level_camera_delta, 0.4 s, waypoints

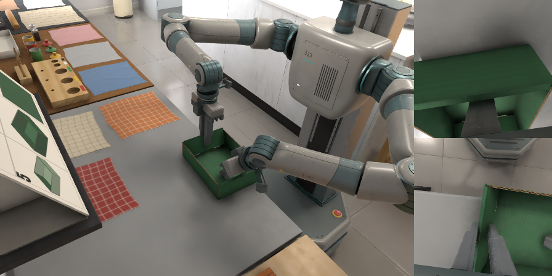R 24 718 864, 0 100 -1, 53 0 -85, 18. L 88 749 734, -32 81 49, -85 -2 -53, 0. Base. Camera 1549, 3 64 77, 100 -4 0

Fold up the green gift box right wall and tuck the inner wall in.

R499505502498500503497 L500507501499500498501 B500500500
